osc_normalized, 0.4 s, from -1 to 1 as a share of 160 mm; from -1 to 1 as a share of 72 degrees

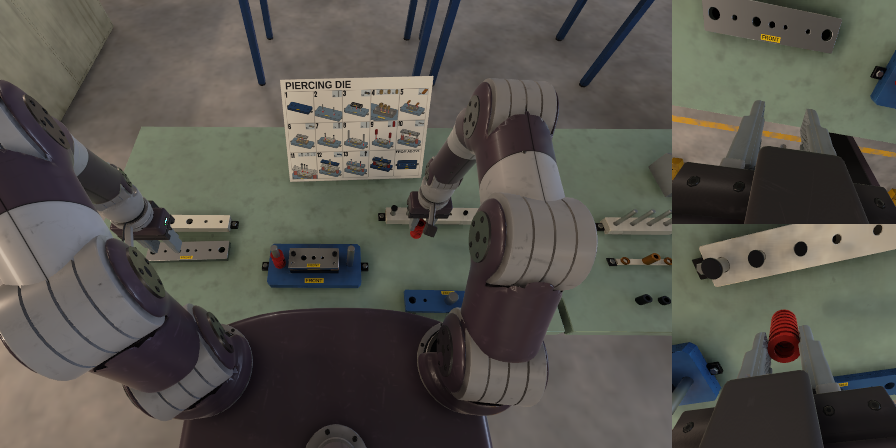R 429 -229 957, 1 0 -100, -3 -100 0, 31. L 329 376 1055, -1 0 -100, 0 -100 0, 39. Base. Head -1 61. Camera 9 -1 1727, 48 -1 -88, -1 -100 0

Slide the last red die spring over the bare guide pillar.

[-0.160, 0.381, 0.449, 0.003, -0.002, -0.064, 0.98, -0.004, 0.002, 0.001, 0.000, 0.000, 0.000, 0.17, 0.000, 0.000, 0.000, 0.000, 0.000]
